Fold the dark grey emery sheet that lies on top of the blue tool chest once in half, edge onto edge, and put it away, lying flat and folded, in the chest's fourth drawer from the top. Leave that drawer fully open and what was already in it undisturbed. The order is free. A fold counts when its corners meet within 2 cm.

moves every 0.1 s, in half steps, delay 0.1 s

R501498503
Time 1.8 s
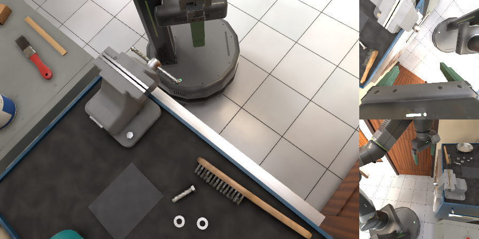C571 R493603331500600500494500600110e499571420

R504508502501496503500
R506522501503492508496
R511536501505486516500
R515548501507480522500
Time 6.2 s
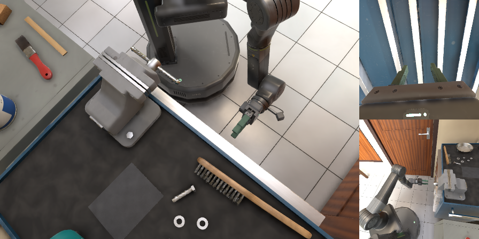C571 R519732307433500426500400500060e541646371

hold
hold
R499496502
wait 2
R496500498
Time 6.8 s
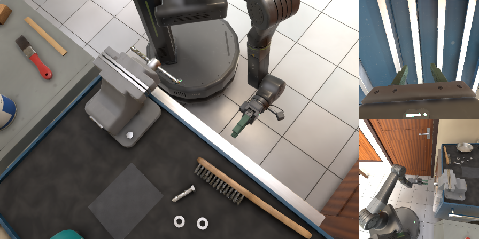C571 R519732307433500426500400500060e541645371

R483500484
R468502467
R451506447
R440508434
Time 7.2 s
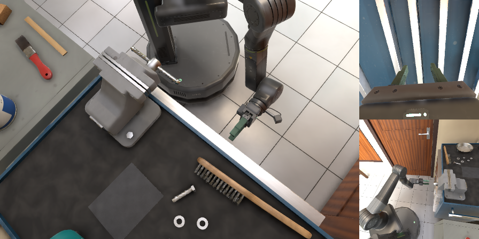C571 R512733300433500426500400500060e535647367

R441504435
R447502445
R459498458
R471498469
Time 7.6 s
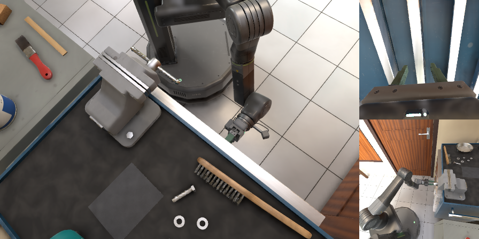C571 R502734288433500426500400500060e523651363

R486498484
hold
hold
R501498503500500500460
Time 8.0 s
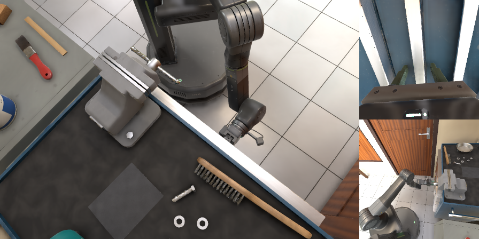C571 R499734285433500426500400500060e521651362

R499498502500500500460
R499498502500500500460
R499498502500500500460
R502498501500500500465
hold
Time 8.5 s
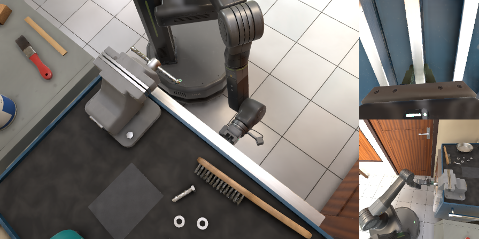C571 R499734285433500426500400500024e521651362

hold
hold
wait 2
R514500516
R527500535
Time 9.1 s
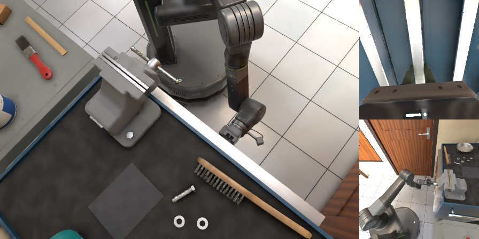C571 R500734286433500426500400500024e521651362

R549500557
R566500577
R573500586
R572500583
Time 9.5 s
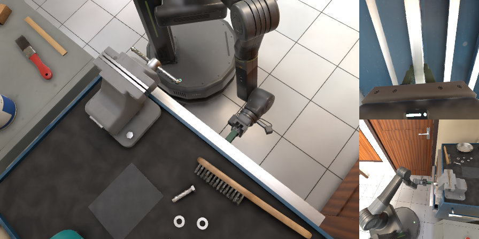C571 R514734302433500426500400500024e534648367

R572500583
R572500583
R572500583
R572500583
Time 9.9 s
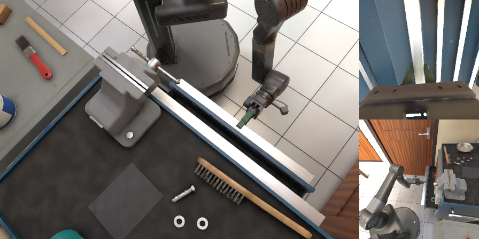C571 R527734317432500426500400500024e551646377

R573500584
R573500584
R573500584
R573500581
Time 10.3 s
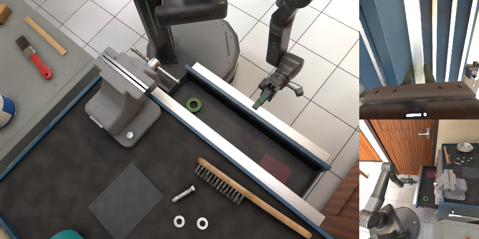C571 R543734334432500427500400500024e568645391

R573500581
R570500577
R558500566
R546500551
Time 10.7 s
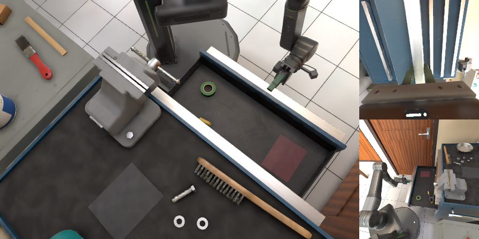C571 R557734350432500427500400500024e581646407

R534500538
R527500530
R516500517
hold
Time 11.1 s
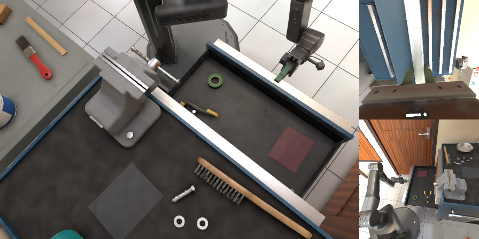C571 R561734355432500427500400500024e585646412

hold
R506500505500498500536
R504500502
R502500501
R503498504
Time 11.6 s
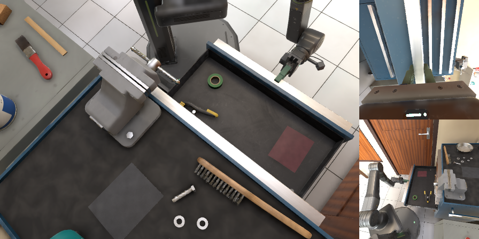C571 R562734355432500426500400500049e585646412

R508496511
R517498523
R526500532
R529498535
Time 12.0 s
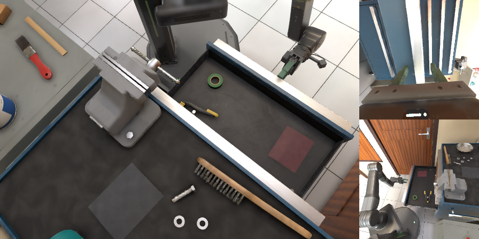C571 R566734359433500426500400500060e587646417

R525498534
R518498525
R510500512
hold
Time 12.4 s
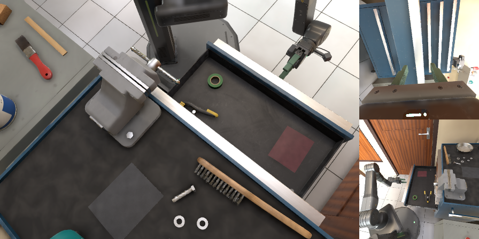C571 R570734364433500426500400500060e590647422

hold
hold
R499494502
R499486502e500486500
R499474502e500474500
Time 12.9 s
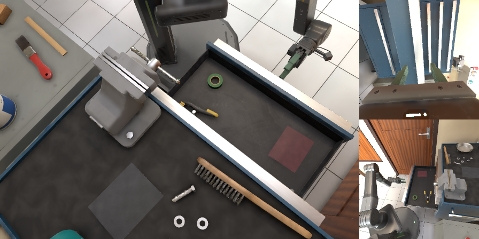C571 R570733364433500426500400500060e590646422

R497462501e500462500
R497452501e500454500
R499442502e497444501
R499448502e499450502
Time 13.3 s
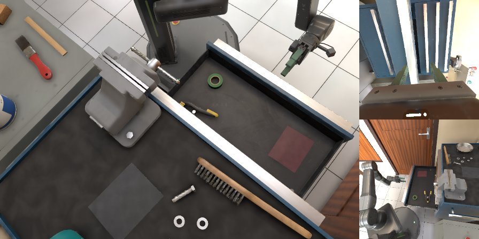C571 R570723364433500426500400500060e590636422

R499456502e500458500
R497458501e500460500
R497460501e500462500
R499460502e500462500
